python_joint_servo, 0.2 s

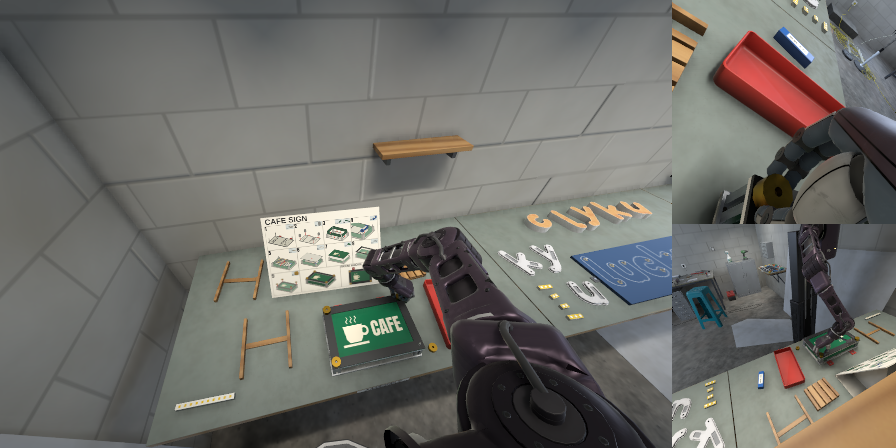R joints 64 44 -121 58 76 -71 155, 404 -429 894, 0 0 -100, -57 -82 0, 19, tips 13 24 104, 20 56 105, 5 55 105, -8 34 54, -18 33 49. Torso joints 880. Base. Head -28 42. Camera 125 -42 1608, 66 -34 -67, -47 -89 0
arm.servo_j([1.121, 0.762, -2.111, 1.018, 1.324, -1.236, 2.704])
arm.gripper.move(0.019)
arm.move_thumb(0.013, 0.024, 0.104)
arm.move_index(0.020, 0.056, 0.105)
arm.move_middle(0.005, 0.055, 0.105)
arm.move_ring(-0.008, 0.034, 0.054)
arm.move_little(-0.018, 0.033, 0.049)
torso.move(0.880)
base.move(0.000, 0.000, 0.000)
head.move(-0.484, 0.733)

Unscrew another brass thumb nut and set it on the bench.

arm.servo_j([1.137, 0.883, -2.146, 1.306, 0.917, -1.130, 2.604])
arm.gripper.move(0.004)
arm.move_thumb(0.014, 0.039, 0.100)
arm.move_index(0.019, 0.048, 0.103)
arm.move_middle(0.005, 0.047, 0.102)
arm.move_ring(-0.008, 0.034, 0.052)
arm.move_little(-0.017, 0.034, 0.047)
